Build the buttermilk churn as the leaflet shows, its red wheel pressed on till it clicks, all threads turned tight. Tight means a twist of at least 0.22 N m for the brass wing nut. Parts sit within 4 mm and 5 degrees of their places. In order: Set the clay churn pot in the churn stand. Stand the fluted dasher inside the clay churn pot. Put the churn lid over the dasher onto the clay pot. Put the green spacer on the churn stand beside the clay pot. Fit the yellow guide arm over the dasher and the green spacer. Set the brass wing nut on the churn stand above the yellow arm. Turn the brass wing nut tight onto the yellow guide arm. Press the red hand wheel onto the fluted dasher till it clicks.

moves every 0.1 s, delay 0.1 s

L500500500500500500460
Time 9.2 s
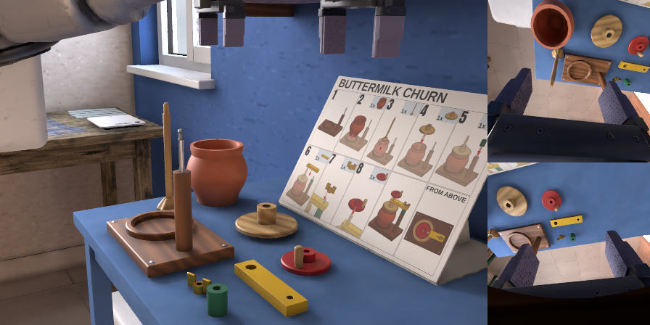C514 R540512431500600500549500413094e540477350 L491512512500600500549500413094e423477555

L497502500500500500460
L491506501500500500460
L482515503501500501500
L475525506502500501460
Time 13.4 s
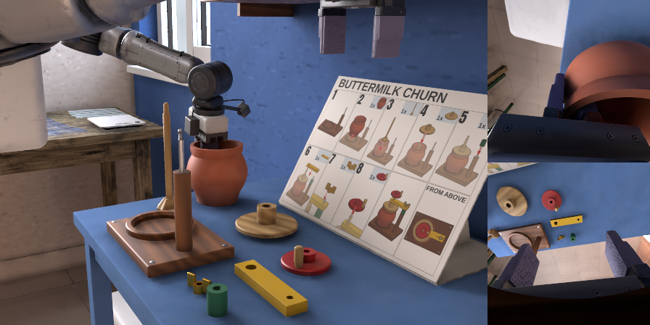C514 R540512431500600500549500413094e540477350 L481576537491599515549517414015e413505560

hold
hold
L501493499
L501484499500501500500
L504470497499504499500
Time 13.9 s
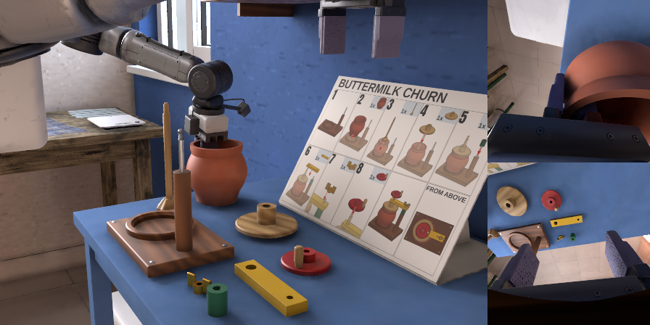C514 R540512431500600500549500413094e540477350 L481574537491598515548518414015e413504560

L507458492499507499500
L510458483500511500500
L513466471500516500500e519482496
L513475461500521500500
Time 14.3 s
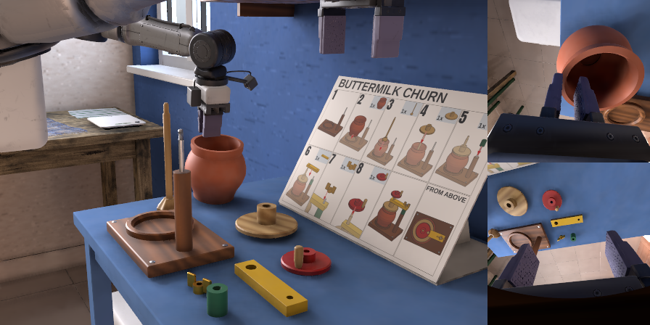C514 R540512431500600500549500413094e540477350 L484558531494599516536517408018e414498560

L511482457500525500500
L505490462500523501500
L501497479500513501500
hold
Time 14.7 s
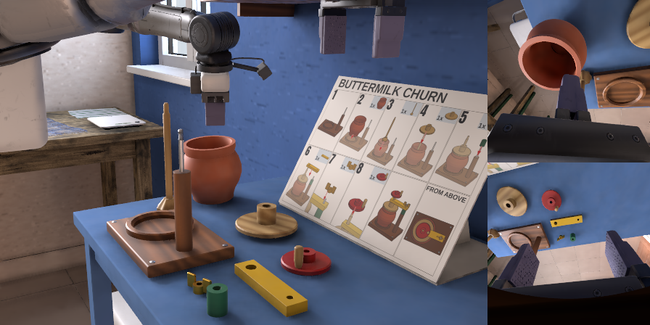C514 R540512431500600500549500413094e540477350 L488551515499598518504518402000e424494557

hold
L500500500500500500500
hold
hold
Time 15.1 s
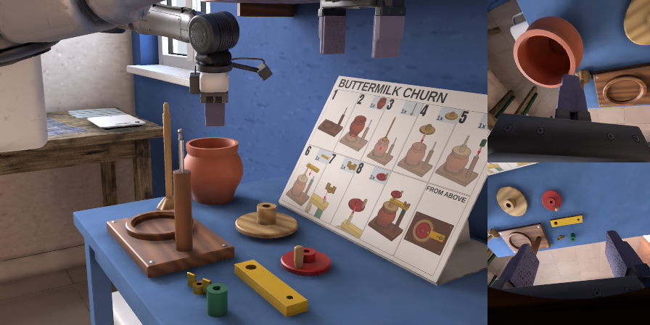C514 R540512431500600500549500413094e540477350 L488551514499598518503518402000e425494557

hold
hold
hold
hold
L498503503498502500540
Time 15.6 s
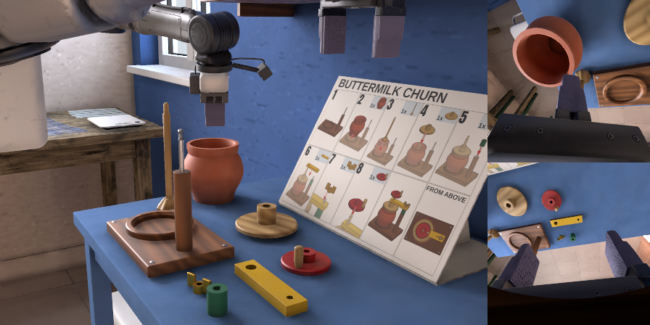C514 R540512431500600500549500413094e540477350 L488551514499598518503518402000e425494557

L495506505494505500500
L493509505488510500500
L492510504483514501500
L492512504482516502500
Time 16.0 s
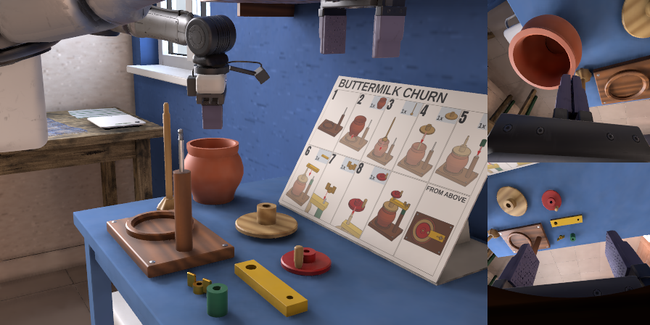C514 R540512431500600500549500413094e540477350 L486553516500600508495508400006e419496559

L493512503484515503500
L495511502489510502500
L497509501494504501500
L499506500
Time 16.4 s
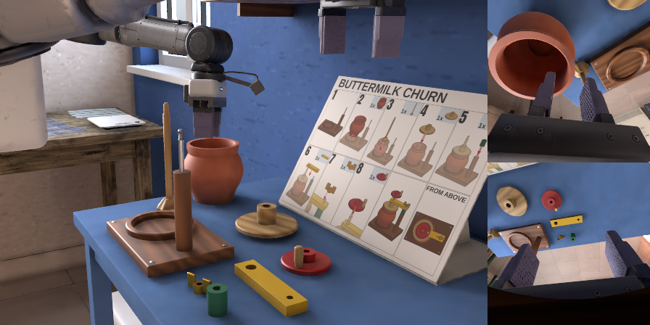C514 R540512431500600500549500413094e540477350 L483558517496599485475485404040e412501560

hold
hold
hold
L500504499
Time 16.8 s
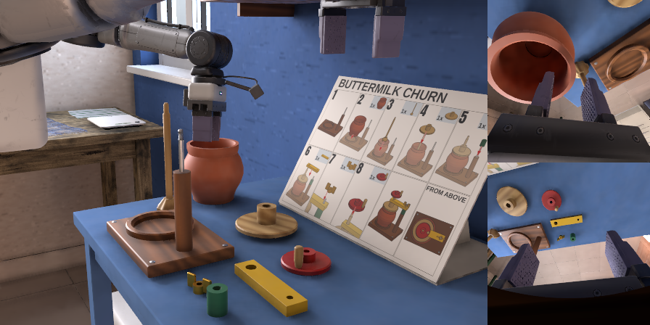C514 R540512431500600500549500413094e540477350 L483560517496599483474483405040e412502560

L499509498
L499517496500501500500
L499523495
L499526495
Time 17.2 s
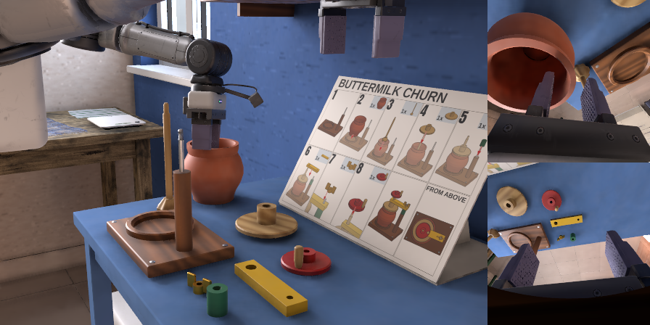C514 R540512431500600500549500413094e540477350 L482565516495599484473483405040e413503560

L498525496e504508498
L499519497
L500511499
L500505500
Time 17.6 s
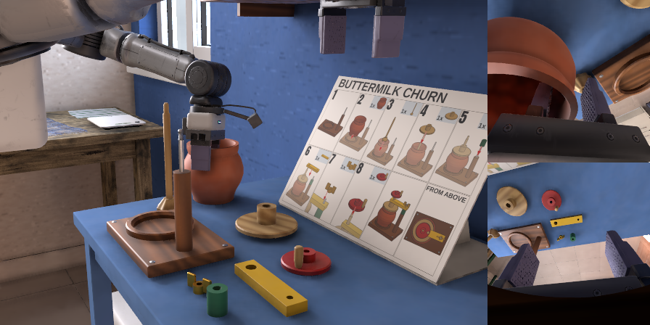C514 R540512431500600500549500413094e540477350 L482575515495599484473483405040e414507559

hold
hold
L500500500500500500460
hold
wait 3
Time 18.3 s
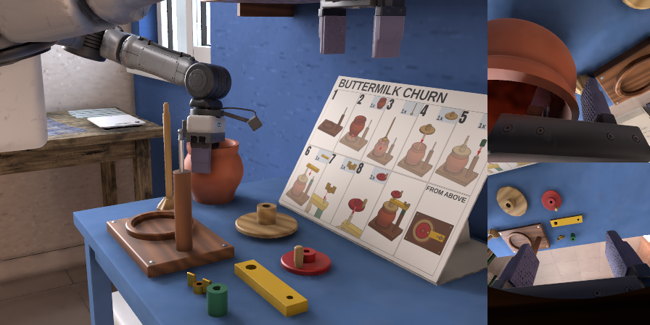C514 R540512431500600500549500413094e540477350 L482576515495599484473483405040e414508559

hold
hold
hold
hold
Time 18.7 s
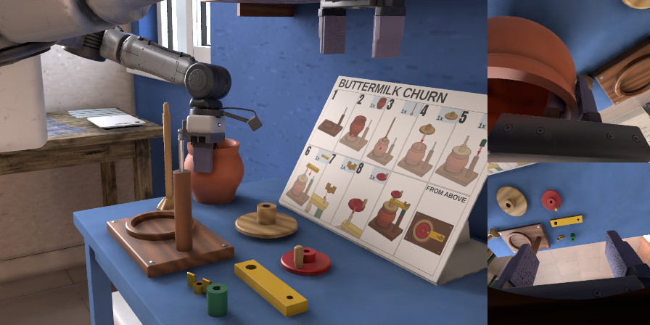C514 R540512431500600500549500413094e540477350 L482576514495598483473483405016e414508559

L500500500
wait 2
L500492500
L501482500501499500500
L503465499501496499500
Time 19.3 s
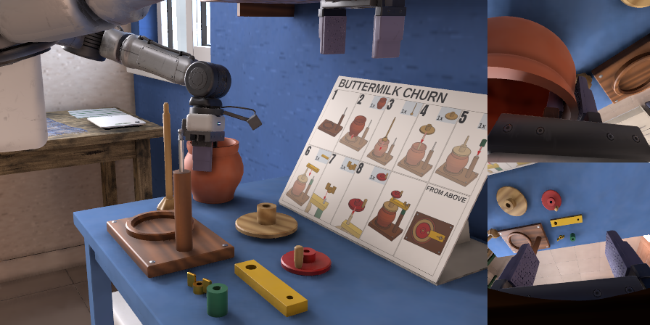C514 R540512431500600500549500413094e540477350 L482574514495598483474482405015e414508559

L506451496501493499500
L509445492501491500500
L511446486501488500500e512475498
Re500500501 L513449479501485499500e516474496
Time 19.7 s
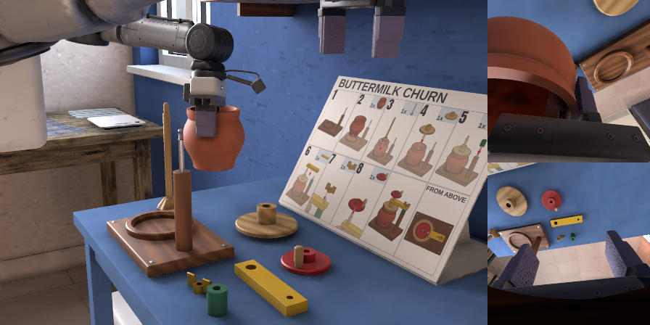C514 R540512431500600500549500413094e540477350 L484554511497598482486482403015e415501560

L514452475501482499500e519475494
L513455469501478500500
L510459464501474500500
L505467458501472499500
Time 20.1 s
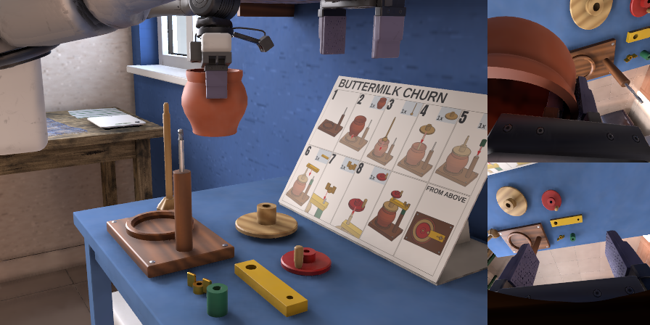C514 R540512431500600500549500413094e540478350 L490534499502599483516483403015e423490557

L499478454500471499500
L491495453500472500500
L484511455500473501500
L480526463501475501500
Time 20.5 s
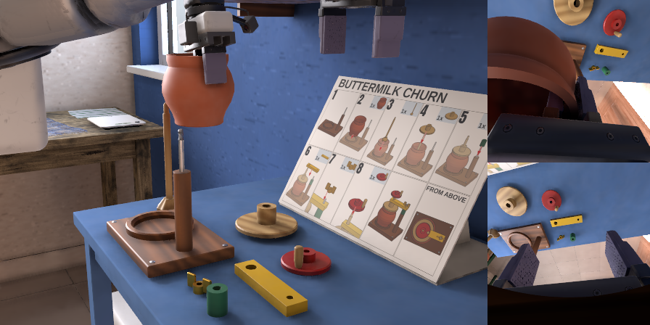C514 R540512431500600500549500413094e540477350 L488528479510598485556482419015e433483552

L479538472501478500500e520510490
L481546481501482501500e517521493
L485549487501485501500e515527494
L490550492501488501500
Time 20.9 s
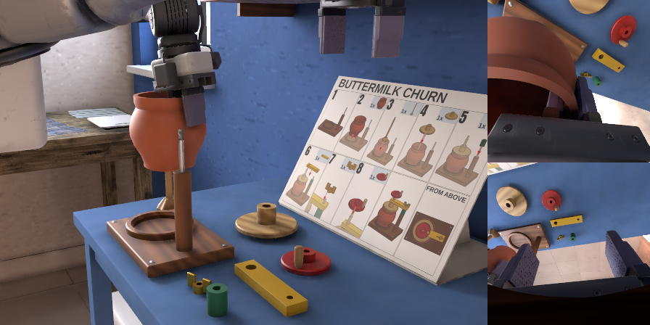C514 R540512431500600500549500413094e540477350 L479546467515598489578482440015e442488548

L493546496500492502500
L496534499500495502500
L498521500501497501500
L499509501
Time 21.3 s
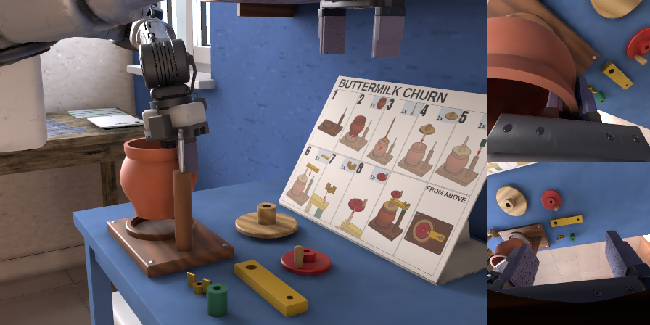C514 R540512431500600500549500413094e540477350 L477564465516598490584481450015e444503546

hold
L500498501
L500498501501500502500
L500498500
hold
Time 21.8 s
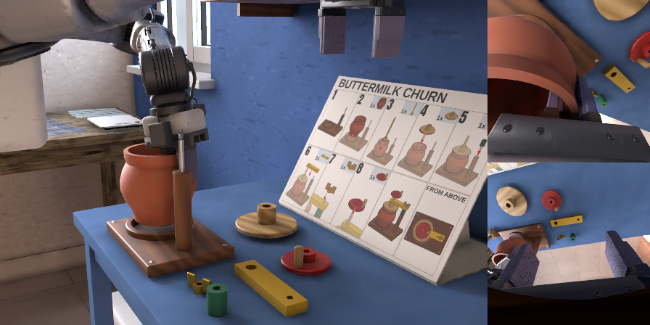C514 R540512431500600500549500413094e540477350 L477566465515598491585482450015e445505546

hold
L499500501
L499503500
L500507500
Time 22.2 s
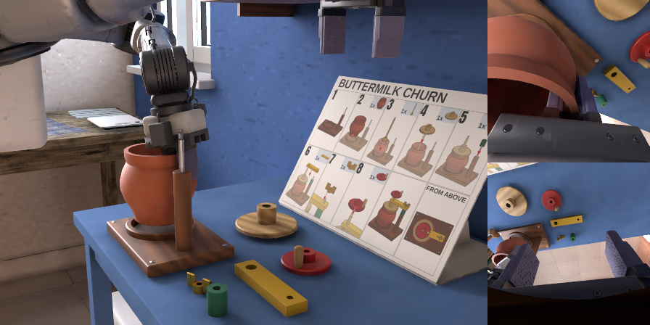C514 R540512431500600500549500413094e540477350 L477566465515598491585482450015e445505546

L500509500
L500508500e502502499
L500505501e501501500
L500501501e501501499
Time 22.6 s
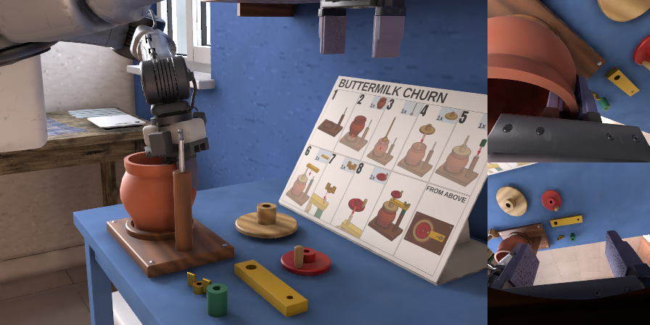C514 R540512431500600500549500413094e540477350 L477570465515598491585482450015e445507545

Le501500499
hold
hold
L499501500500500500525
hold
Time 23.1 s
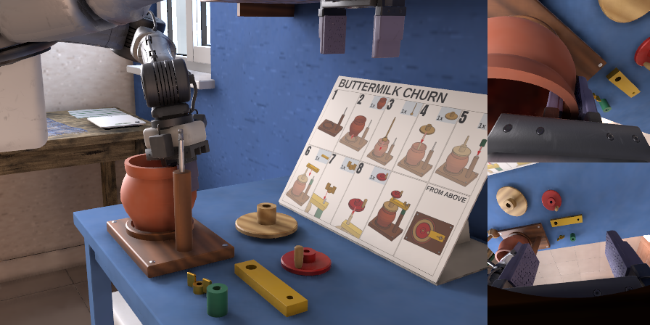C514 R540512431500600500549500413094e540477350 L477571465515598491585483450015e445508545

hold
hold
L500500500
hold
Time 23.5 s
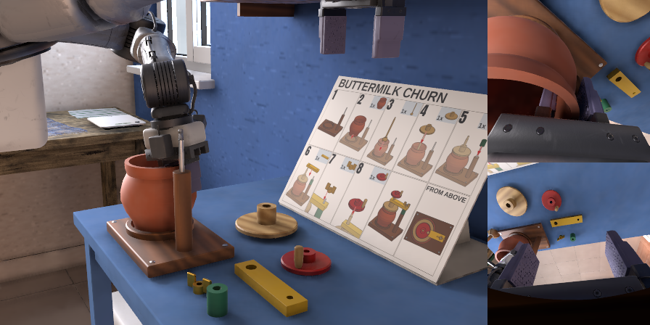C514 R540512431500600500549500413094e540477350 L477571465515598491585483450032e445508545

L500498500
L499493501
L498486502e500487501
L496474503e498478504
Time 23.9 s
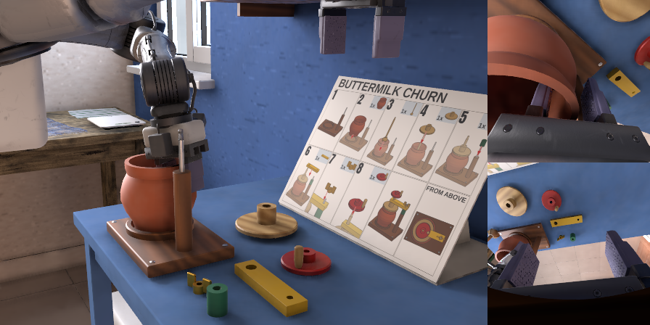C514 R540512431500600500549500413094e540477350 L476569465515598491585482450040e445507545

L494463505500501501500
L492458511499506503500
L491459518497512505500
L490464525496520507500
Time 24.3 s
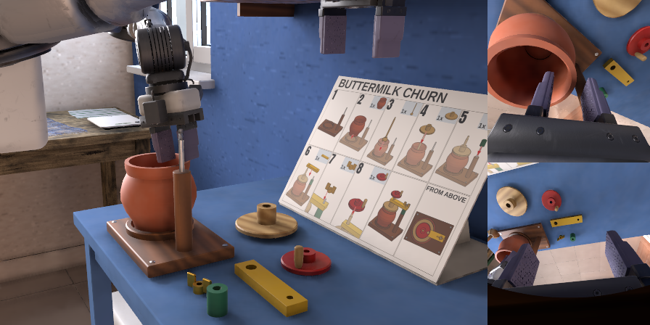C514 R540512431500600500549500413094e540477350 L474555468513599490583484447040e441496549

L489470528495526510500
L490476527495530512500
L491479526496532513500
L491481528499532514500
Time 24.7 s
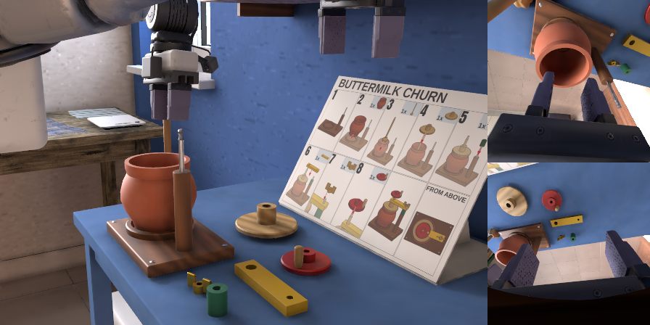C514 R540512431500600500549500413094e540477350 L469541479494598482560489421040e427488555

L490482530500531514500
L490483534501529513500
L490485538503526512500e494491501
L491494535503519509500e489494504
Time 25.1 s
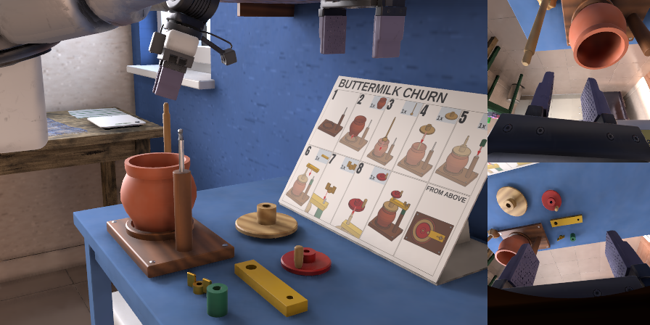C514 R540512431500600500549500413094e540477350 L465533493468594489520496402040e424485557

L493503530502512505500
L496508518502506503500
L499508506
L500505500501501500500
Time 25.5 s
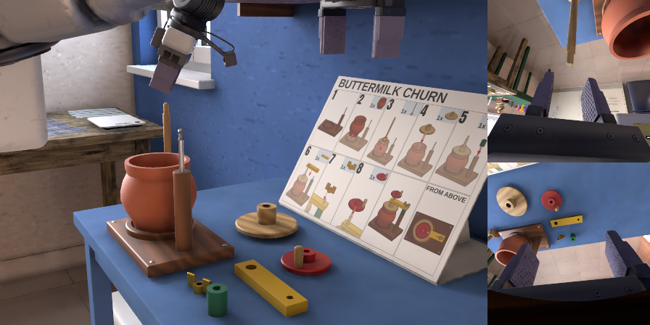C514 R540512431500600500549500413094e540477350 L462532505458591499500499400040e419485558

L500502500
hold
hold
L500504500
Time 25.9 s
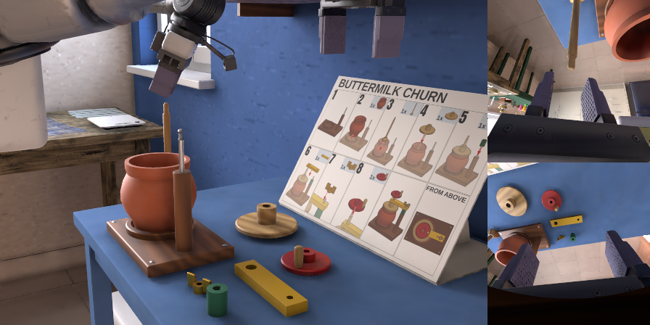C514 R540512431500600500549500413094e540477350 L462533505458591501499500400040e419485558

L500510500
L500518500
L501524500
L500528500
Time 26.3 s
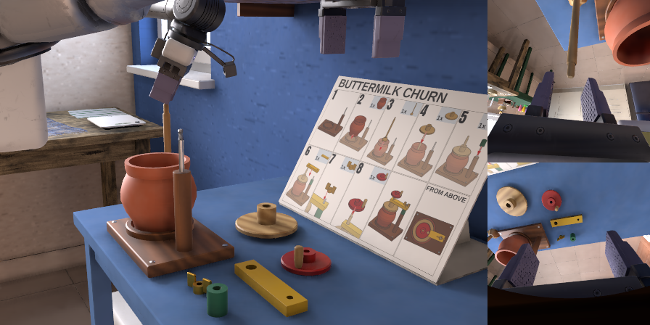C514 R540512431500600500549500413094e540477350 L462538505458591501499500400040e420488558

L500527500
L500520500
L500512500
L500505500500500500500
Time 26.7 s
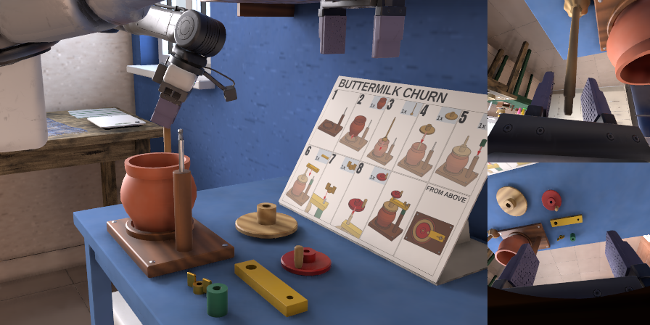C514 R540512431500600500549500413094e540477350 L462549505458591501499500400040e421494558

L500502500
hold
L500500500500500500460
hold
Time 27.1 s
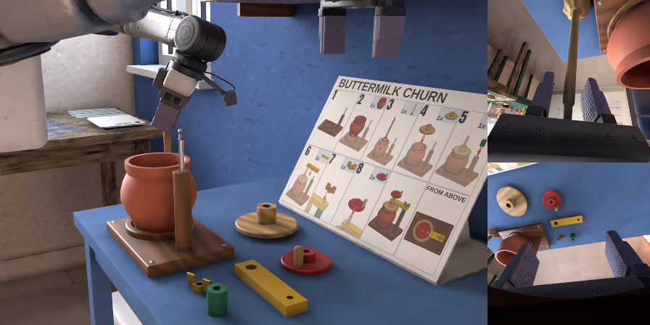C514 R540512431500600500549500413094e540477350 L462550505458591501499500400040e421495558

hold
hold
hold
hold
hold
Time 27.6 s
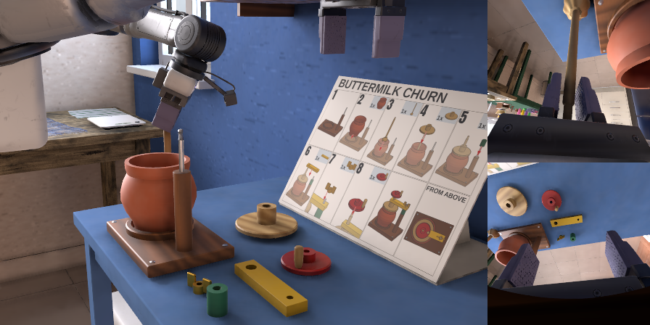C514 R540512431500600500549500413094e540477350 L462550505458591501499500400018e421495558

hold
hold
hold
L500492500
L500482500
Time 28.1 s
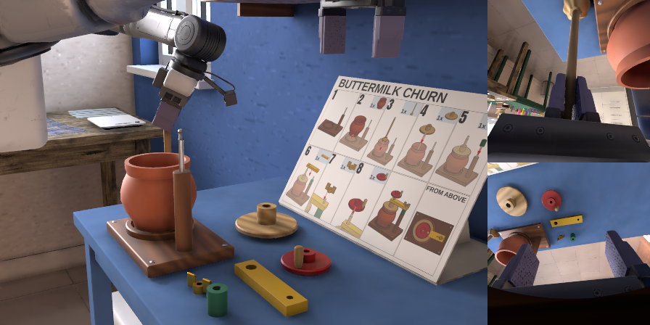C514 R540512431500600500549500413094e540477350 L462550505458591501499500400013e421495558

L500468499
L500456497e500475498
L501449493e500470498
L501448490e503464494
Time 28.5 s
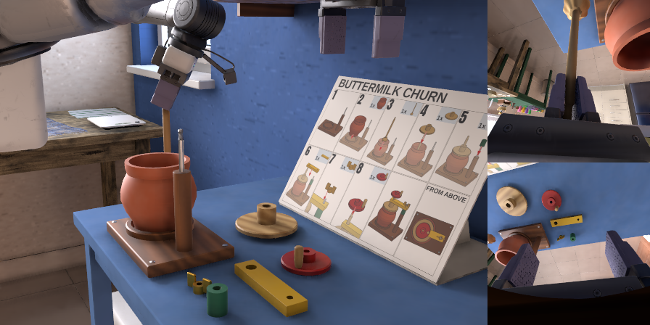C514 R540512431500600500549500413094e540477350 L462537505458591501499500400013e420488558

L500448484e505459491
L500450479e509463488
L500455472e514469486
L500461466e518472483
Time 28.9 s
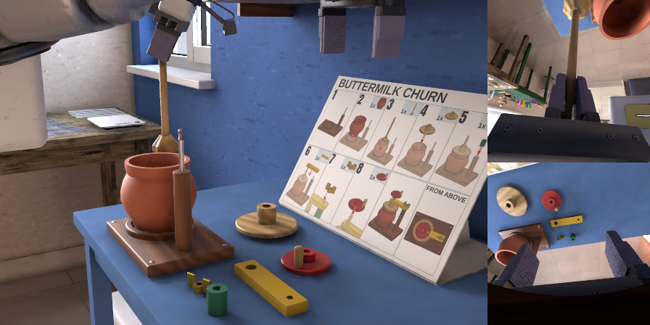C514 R540512431500600500549500413094e540477350 L462514498458591501499500400013e423471554

L501471459
L501485456
L500504461
L500521470
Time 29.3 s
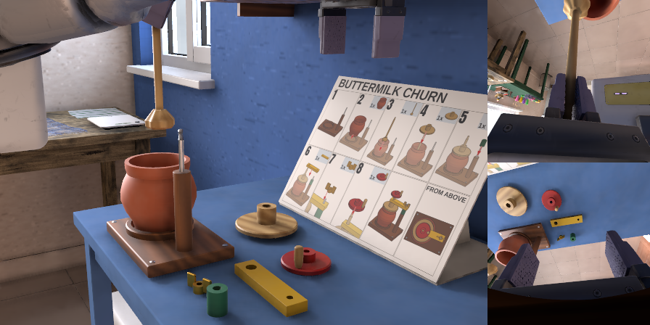C514 R540512431500600500549500413094e540477350 L462501481458591501499501400013e433461546

L500524483
L500518494
L500510500
L500504501
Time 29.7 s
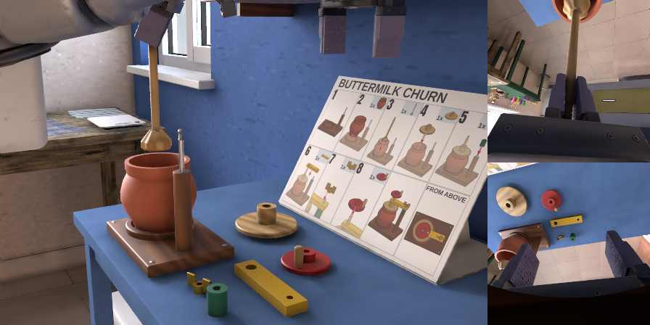C514 R540512431500600500549500413094e540477350 L462510472458591501499500400013e440463542

hold
hold
L500504500
L501510500
